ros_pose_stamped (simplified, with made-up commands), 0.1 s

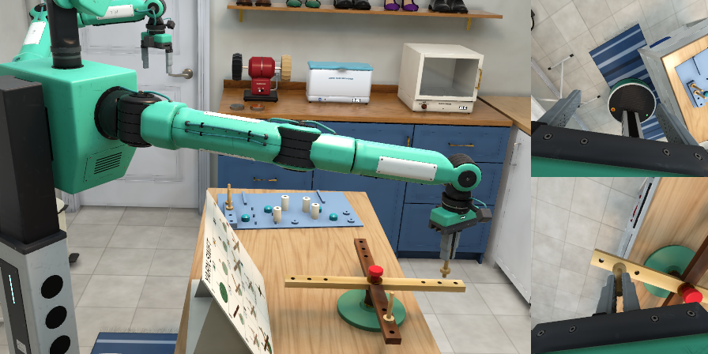R 390 -929 176, 0 -1 -100, -93 37 -1, 9. L 569 251 430, 0 0 -100, 0 -100 0, 110. Base. Camera -814 -1265 818, 75 55 -37, 60 -80 4
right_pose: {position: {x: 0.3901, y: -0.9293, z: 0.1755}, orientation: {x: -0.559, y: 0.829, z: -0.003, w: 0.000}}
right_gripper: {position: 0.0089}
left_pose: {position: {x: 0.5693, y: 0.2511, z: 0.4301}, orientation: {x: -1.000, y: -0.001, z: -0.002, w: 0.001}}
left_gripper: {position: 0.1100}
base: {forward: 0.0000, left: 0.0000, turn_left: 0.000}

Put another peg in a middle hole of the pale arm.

right_pose: {position: {x: 0.3904, y: -0.9319, z: 0.1655}, orientation: {x: -0.560, y: 0.829, z: -0.005, w: -0.003}}
right_gripper: {position: 0.0000}
left_pose: {position: {x: 0.5687, y: 0.2510, z: 0.4308}, orientation: {x: -1.000, y: 0.000, z: -0.001, w: 0.001}}
